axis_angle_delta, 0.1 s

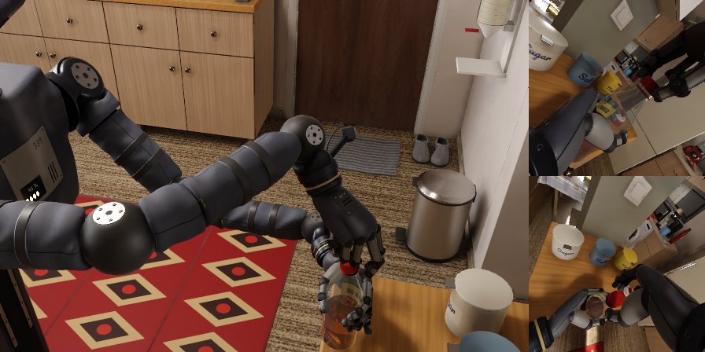R 690 5 1103, 0 0 -100, 87 -49 0, 42, tips 15 18 124, 24 75 125, 7 76 126, -10 40 66, -21 39 59. L 681 -28 1003, -17 -98 -7, -98 17 0, 29, tips 16 -23 122, 21 -70 124, 4 -63 125, -13 -69 121, -28 -99 105. Camera 703 -639 1714, -20 79 -58, 97 25 0

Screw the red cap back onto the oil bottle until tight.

right position: 0.0 -0.2 0.0; rotation: 0.00 0.00 1.00 22.5; gripper: 4.2; thumb: 0.0 0.0 0.0; index: 0.0 0.0 0.0; middle: 0.0 0.0 0.0; ring: 0.0 0.0 0.0; little: 0.0 0.0 0.0
left position: 0.0 -0.1 0.0; rotation: 0.74 0.47 -0.49 0.1; gripper: 1.4; thumb: 0.2 -2.9 -0.8; index: 0.0 1.8 -0.4; middle: 0.1 1.2 -0.4; ring: 0.0 0.3 -0.1; little: 0.0 0.0 0.0
